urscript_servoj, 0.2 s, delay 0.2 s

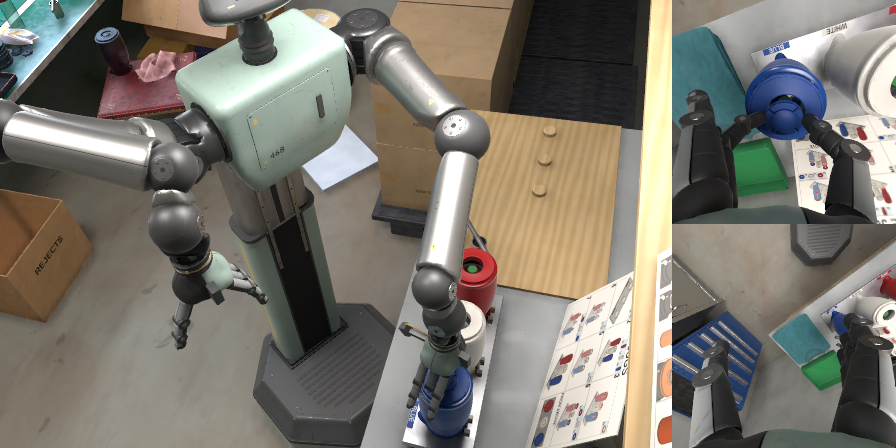R joints -2 134 23 125 -74 45 51, 383 -351 1367, -1 0 -100, 0 100 0, 126, tips 0 -75 145, 23 74 147, 0 74 147, -23 74 147. L joints 91 -5 -116 59 -68 13 80, 588 -34 1026, 0 0 -100, -23 97 0, 40, tips 0 30 145, 23 -88 141, 0 -28 146, -23 -84 143. Torso joints 926. Base. Camera 1053 -482 2300, -56 32 -76, 62 78 -12
servoj([-0.0393, 2.3468, 0.3932, 2.1751, -1.2895, 0.7932, 0.8972]) # right
rq_move(0) # right
set_thumb([0.000, -0.075, 0.145]) # right
set_index([0.023, 0.074, 0.147]) # right
set_middle([0.000, 0.074, 0.147]) # right
set_ring([-0.023, 0.074, 0.147]) # right
servoj([1.5851, -0.0883, -2.0190, 1.0339, -1.1841, 0.2349, 1.3989]) # left
rq_move(174) # left
set_thumb([0.000, 0.030, 0.145]) # left
set_index([0.023, -0.088, 0.141]) # left
set_middle([0.000, -0.028, 0.146]) # left
set_ring([-0.023, -0.084, 0.143]) # left
set_torso([0.926])
set_base([0.000, 0.000, 0.0000])

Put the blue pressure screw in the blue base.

servoj([-0.0401, 2.3470, 0.3929, 2.1742, -1.2894, 0.7928, 0.8965]) # right
servoj([1.5707, -0.0849, -2.0222, 1.0376, -1.1754, 0.2217, 1.4008]) # left
rq_move(204) # left
set_thumb([0.000, 0.021, 0.143]) # left
set_index([0.023, -0.090, 0.140]) # left
set_middle([0.000, -0.016, 0.144]) # left
set_base([0.000, 0.000, -0.0004])
